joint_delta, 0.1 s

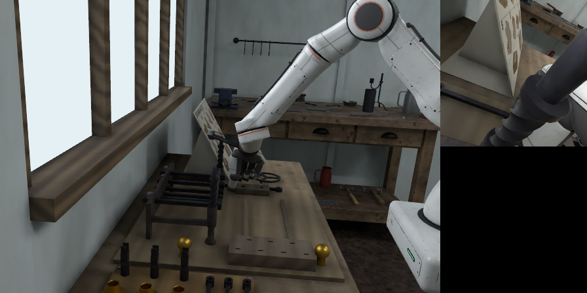R joints 21 38 105 -86 42 126, 617 -345 11, 19 -8 -98, -4 -100 7, 4, tips 25 48 155, 26 85 157, 9 62 105, -14 57 94, -30 56 84. Torso joints 511. Base. Camera 476 891 481, 15 -96 -26, -98 -16 5

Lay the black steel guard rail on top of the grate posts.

R500500500498500501497t500503500i500497500m500500500r501500500l500500500 B500500500
